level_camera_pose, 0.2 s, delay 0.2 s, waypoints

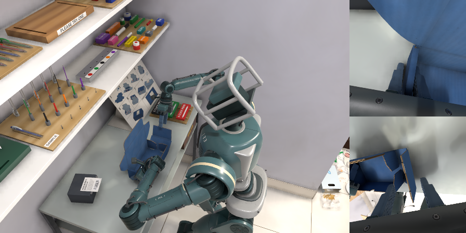R -79 1101 1124, -14 92 -38, 33 40 85, 50. L -221 1205 847, -62 76 21, 35 3 93, 17. Base. Camera 1984, -1 68 73, 100 1 0
R480775531486592462533540585050 L445801462438576521535503593017 B500500500

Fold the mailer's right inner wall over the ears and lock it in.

R483781539475577441529564571050 L444804462437574521535503594017
